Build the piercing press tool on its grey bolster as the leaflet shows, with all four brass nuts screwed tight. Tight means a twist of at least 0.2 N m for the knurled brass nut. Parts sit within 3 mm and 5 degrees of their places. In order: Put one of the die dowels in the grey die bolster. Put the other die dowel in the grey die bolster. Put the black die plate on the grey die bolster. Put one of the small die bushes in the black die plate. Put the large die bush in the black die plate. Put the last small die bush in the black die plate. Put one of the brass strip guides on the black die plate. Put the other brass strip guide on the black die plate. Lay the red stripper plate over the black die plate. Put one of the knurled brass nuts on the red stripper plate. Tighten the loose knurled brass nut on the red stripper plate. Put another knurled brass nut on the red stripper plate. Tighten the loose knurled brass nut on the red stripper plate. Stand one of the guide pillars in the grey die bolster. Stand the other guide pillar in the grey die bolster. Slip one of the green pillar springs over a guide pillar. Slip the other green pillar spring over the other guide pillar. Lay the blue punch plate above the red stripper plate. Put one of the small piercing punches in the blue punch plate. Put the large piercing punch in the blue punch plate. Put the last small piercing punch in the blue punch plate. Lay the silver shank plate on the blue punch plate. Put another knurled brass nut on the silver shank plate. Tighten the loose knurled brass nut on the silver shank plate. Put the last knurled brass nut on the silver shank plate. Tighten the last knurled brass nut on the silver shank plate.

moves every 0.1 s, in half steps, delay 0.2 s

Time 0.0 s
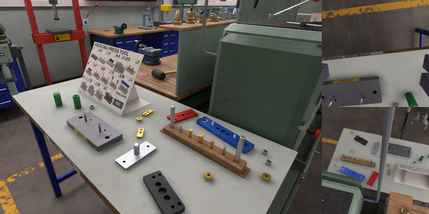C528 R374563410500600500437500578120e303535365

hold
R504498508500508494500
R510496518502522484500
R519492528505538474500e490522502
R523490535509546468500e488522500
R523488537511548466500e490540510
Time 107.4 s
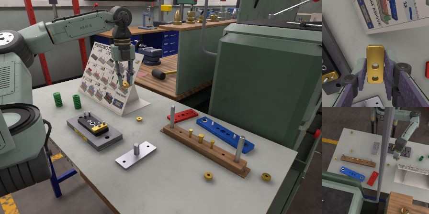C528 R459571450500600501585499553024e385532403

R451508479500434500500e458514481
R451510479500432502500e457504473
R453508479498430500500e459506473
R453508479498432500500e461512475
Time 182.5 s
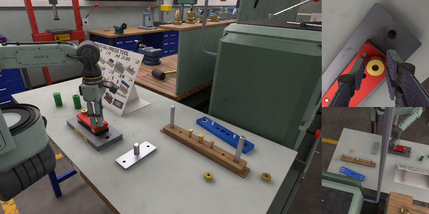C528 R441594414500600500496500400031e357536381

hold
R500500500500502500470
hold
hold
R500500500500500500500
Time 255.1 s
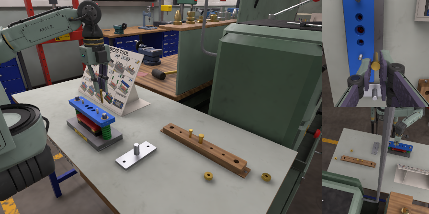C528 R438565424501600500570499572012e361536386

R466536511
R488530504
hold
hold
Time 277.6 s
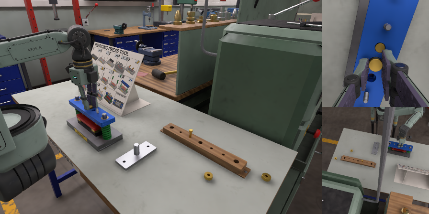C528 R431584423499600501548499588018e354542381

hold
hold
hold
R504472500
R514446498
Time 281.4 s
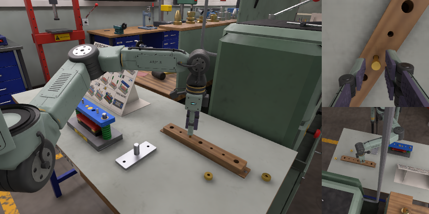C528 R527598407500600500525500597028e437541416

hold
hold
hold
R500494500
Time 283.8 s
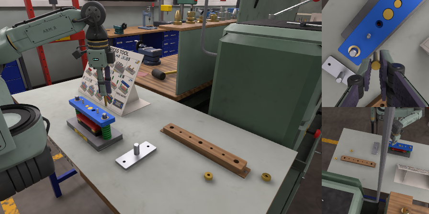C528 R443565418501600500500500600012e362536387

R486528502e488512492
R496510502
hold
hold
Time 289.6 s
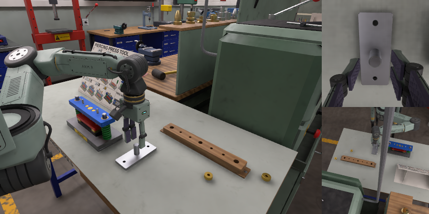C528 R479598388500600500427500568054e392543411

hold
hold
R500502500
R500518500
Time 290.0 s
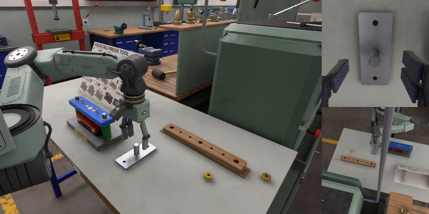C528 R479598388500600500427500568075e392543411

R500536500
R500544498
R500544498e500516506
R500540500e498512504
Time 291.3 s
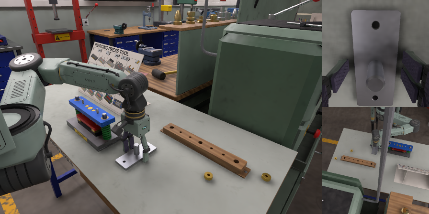C528 R479611388500600500427500568072e392549413

R500500500500500500460
R500500500500500500460
R500500500500500500490
R500500500500500500490
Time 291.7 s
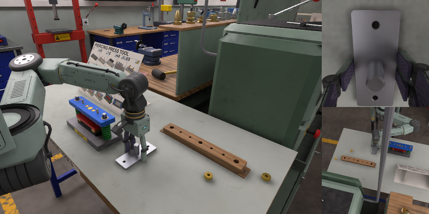C528 R479611388500600500427500568058e392549413

R500484500500500500490
R500456500
R500422500
R500398500e500458486
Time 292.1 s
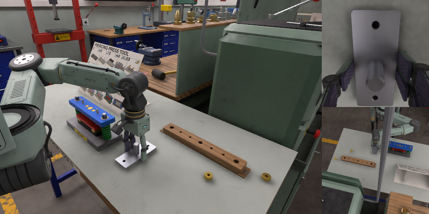C528 R479608388500600500427500568058e392547413

R496392504500498500500e496454482
R490394512500494500500e492458480
R481414526500478500500e477464475
R469446543500456500500e459470467
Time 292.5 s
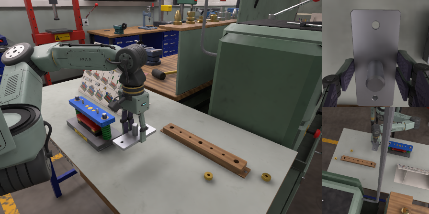C528 R478585389500600500425500567058e390538409

R459466555500440500500e449478463
R455476557500436500500e451480461
R453478561500432500500e453484463
R455478559500434500500e464506481
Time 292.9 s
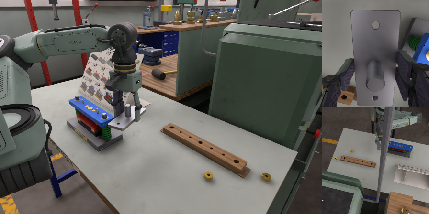C528 R469577400500600500405500532058e381533401

R455478559502436500500e470510485
R455478561502434502500e471498479
R453478559500434502500e474500481
R455478557500434500500e480506486
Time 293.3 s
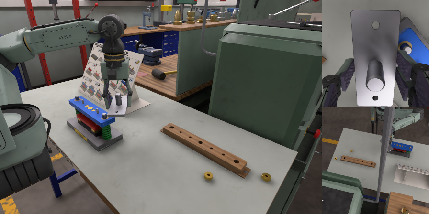C528 R459573413500600500402500482058e373534397

R455482557500436500500e482496482
R455486557500438500500e484496484
R463500547502450500500e486506492
R477524531502476500500e488516498
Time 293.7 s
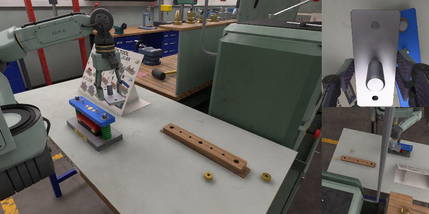C528 R449570426500600499422500437058e369534393

R488530514500492502500e492514500
R496514504e496506500
hold
hold
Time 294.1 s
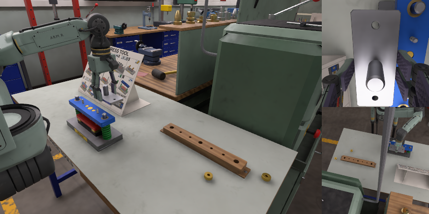C528 R446575430500600500431499428058e367537393

hold
R476496489
R449498477
R435500472
R437502473500498500500e449516451
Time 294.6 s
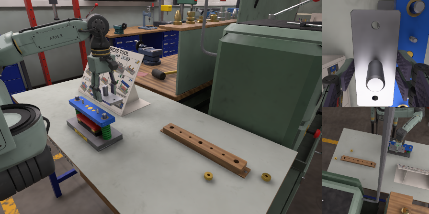C528 R443576429500600500430500428058e363539390

R458510481e463512463
R478514489500500500500e480512480
R492514496e492510494
R498510500e498506500
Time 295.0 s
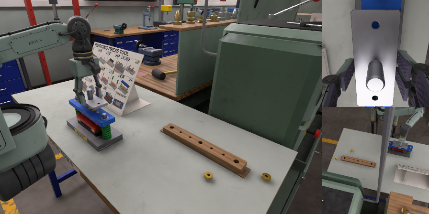C528 R431578424500600500431501428058e355542382

hold
hold
hold
R500504500
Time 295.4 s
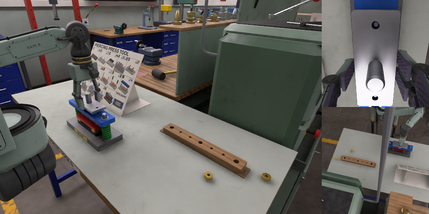C528 R431580424500600500431500428058e354543382

R500512500
R500514500
R500508500
R500504500
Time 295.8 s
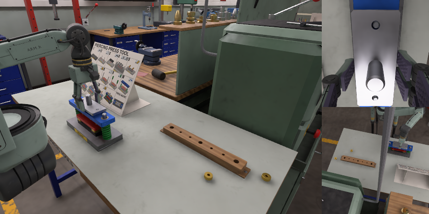C528 R431583424500600500431500428058e354545382

hold
hold
R498504500500500500510
hold
hold
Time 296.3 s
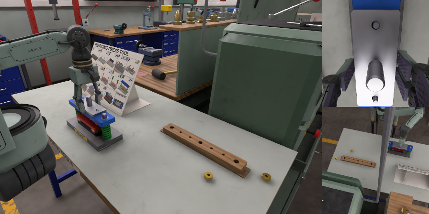C528 R431584424500600500431500428058e354545383

hold
hold
hold
hold
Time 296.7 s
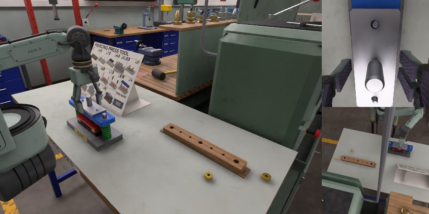C528 R431584424500600500431500428068e354545382

hold
R502470500
R504440498e512466498
R522428489e522454503
R546436481e534452515
R573466472e545458527
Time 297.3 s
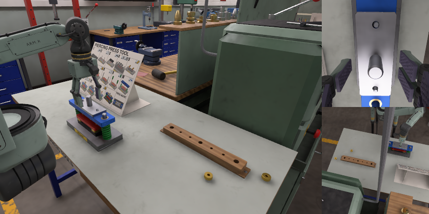C528 R433574423500600500431500428068e356539383

R591500464e551480545
R601516460e560502563
R601518460e565498558
R601518460e571488550
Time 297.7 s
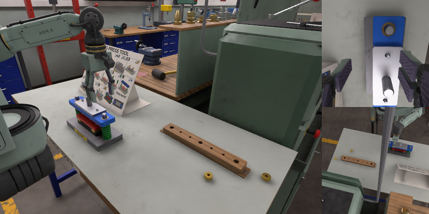C528 R451571415500600500431500428068e368534392

R601518458e581502558
R599518460e583506554
R599518460
R601518460
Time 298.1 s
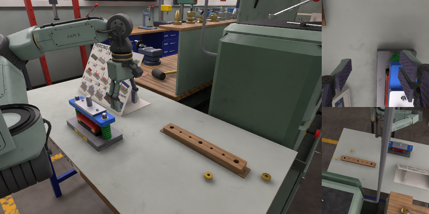C528 R473575407499600500431500428068e385533404

R601518460
R601518460e603510534
R599516462e605518530
R599518460
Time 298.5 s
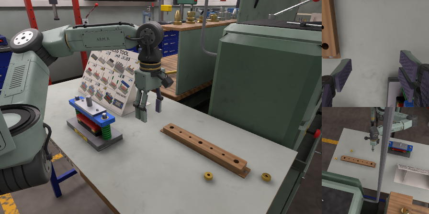C528 R495578397499600500431499428068e408531411

R599516460
R599516460
R599518462
R601518462e602500484
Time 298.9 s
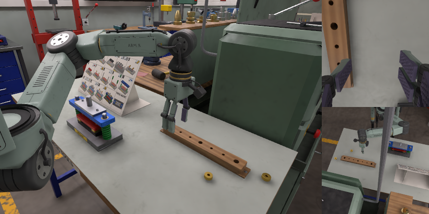C528 R517582388499600500431499428068e431532412

R599518462e597502478
R601516460e599508472
R601518462e597514466
R603518462e597516460
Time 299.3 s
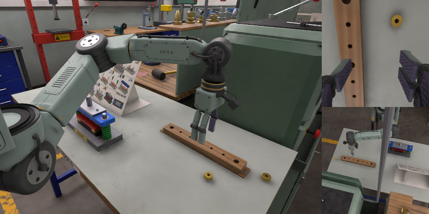C528 R539586379499600500431499428068e454533408

R599518464e591518456
R601518462e593522448
R601520462e591526440
R597522462e584528436
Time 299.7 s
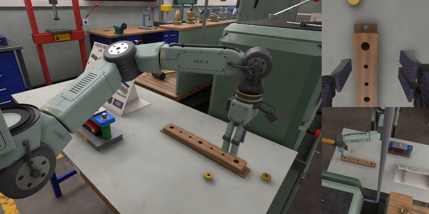C528 R561590371499600500431499428068e476537397

R589528466e574530436
R560540481
R530546493
R512530502
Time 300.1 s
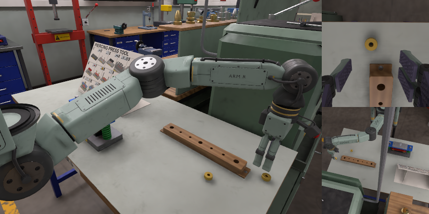C528 R579596363499600500431499428068e492544384

R502510502
hold
hold
hold
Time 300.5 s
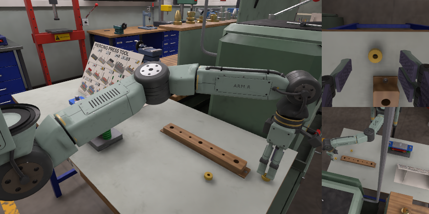C528 R580600363500600500431500428068e493546384

hold
R502522500500500500474
R502542500
R500550500
R500538500
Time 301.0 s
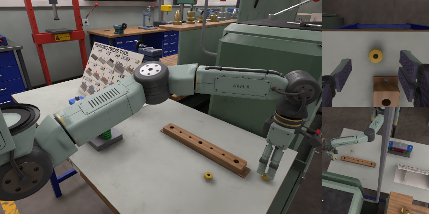C528 R581603363500600500431500428065e493548385

R500522500e500504502
hold
hold
hold
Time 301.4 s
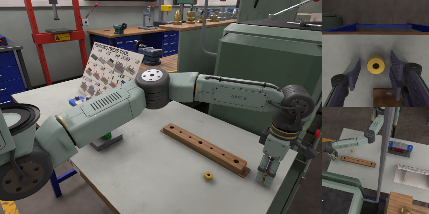C528 R581610363500600500431500428042e493550385

R500500500500500500460
R500500500500500500460
R500500500500500500460
R500500500500500500462
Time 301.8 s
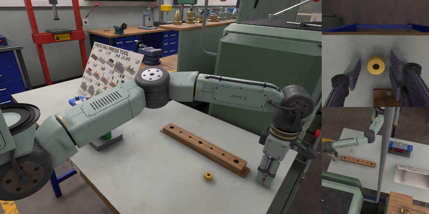C528 R581610363500600500431500428038e493550385

hold
hold
hold
hold
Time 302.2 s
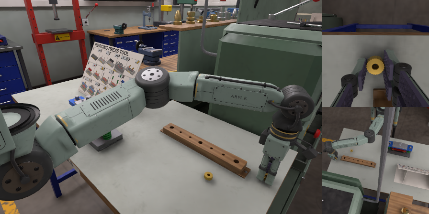C528 R581610363500600500431500428024e493550385

R500496500
R496472502
R488446504
R460440513500496500500
R433450526500492500500e439458547
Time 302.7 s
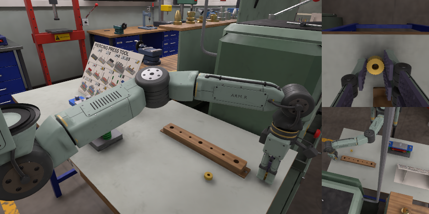C528 R580606363500600500431500428024e492547386

R413462534500490500500e421458560
R403472536498488502500e413466560
R403478534498488502500e413472554
R403480534498488502500e411474546
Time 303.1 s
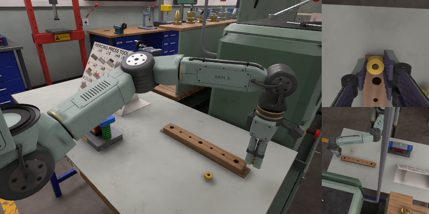C528 R565596369501600501435501424024e475539398

R401478536500488502500e407474540
R401478536498486504500e407482536
R401478536498486504500e407492534
R401478536500488502500e401490528
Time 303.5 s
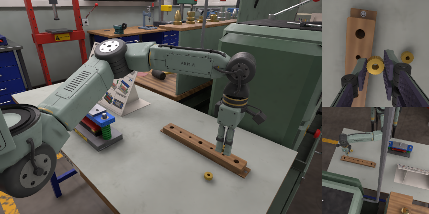C528 R544591377501600501442501418024e455533407

R401478536500488502500e396476514
R403478536498488502500e396472502
R401478536498486502500e392480501
R401478536500486502500e394490499
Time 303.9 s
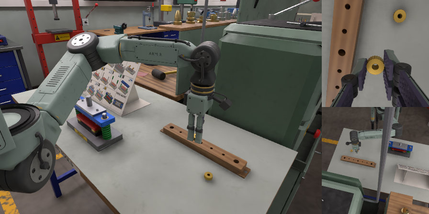C528 R522586384501600500450501413024e433529411

R403478536500488502500e398494492
R401478536498488502500
R403478536498488502500
R403480536500488502500
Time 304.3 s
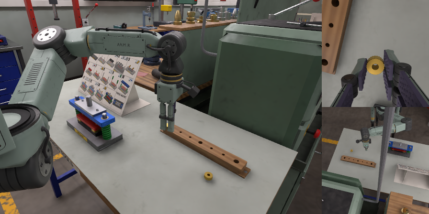C528 R501581392501600501459501409024e409528410

R401480536500488502500
R403478534498488502500
R401478536498486502500e409514462
R403478536500488502500e415512456
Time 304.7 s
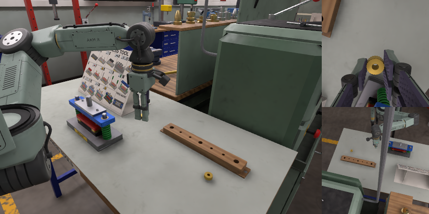C528 R479577400501600500467501405024e387532404

R403478536500488502500
R403480536500488502500e425516452
R405484536500488500500e431508444
R409492534500488500500e436498435
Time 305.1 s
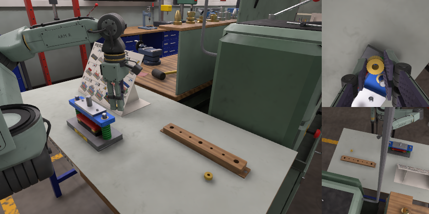C528 R458572408500600500477500403024e369535394

R437514524e455492445
R466532513500496502500e475496469
R488526504e490502488
R498508502e498502498
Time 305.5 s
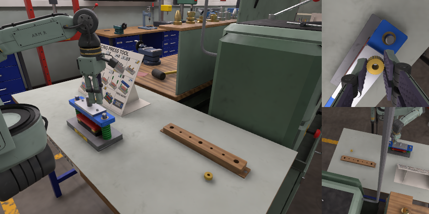C528 R442573414501600500483500401024e359535383

R500500500
hold
R500502500
R500510500
R500516500
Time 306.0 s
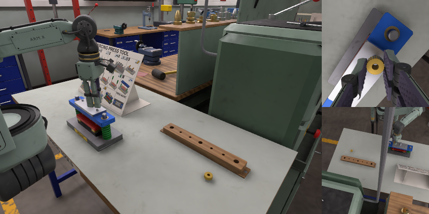C528 R441575414500600500484500401024e359535383

R500516500
R500512500
hold
hold
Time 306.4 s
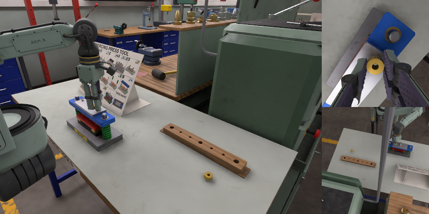C528 R441578414500600500484500401024e358537383

R500502502500548500500
R500502502500596500500e498534520
R500502502500612500500e500520512
R500502500500614500500e498508504
